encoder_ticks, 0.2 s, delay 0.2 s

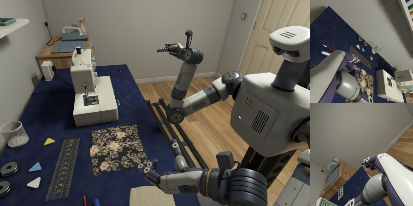R joints 54 8 11 140 -69 -98 70, 361 -498 383, 72 -68 -15, -69 -73 0, 96, tips 15 -12 123, 21 106 124, 4 106 125, -13 107 122, -28 104 102. L joints 43 19 -4 111 59 -80 89, 600 107 266, 13 -98 -12, -93 -17 34, 80, tips 15 12 123, 17 -106 124, 4 -61 111, -13 -67 116, -26 -80 109. Torso joints 505. Base. Camera 720 395 638, -29 -79 -54, -95 31 5
2666,2144,2179,3637,1268,929,2840,96,15,-12,123,21,106,124,4,106,125,-13,107,122,-28,104,102,2538,2261,2003,3306,2716,1134,3064,80,15,12,123,17,-106,124,4,-61,111,-13,-67,116,-26,-80,109,505,0,0,2048

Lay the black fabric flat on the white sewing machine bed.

2665,2144,2179,3637,1268,929,2840,96,15,-12,123,21,106,124,4,106,125,-13,107,122,-28,104,102,2538,2261,2003,3307,2716,1134,3064,71,15,12,123,16,-106,124,6,-43,75,-10,-41,66,-21,-38,63,505,0,0,2048
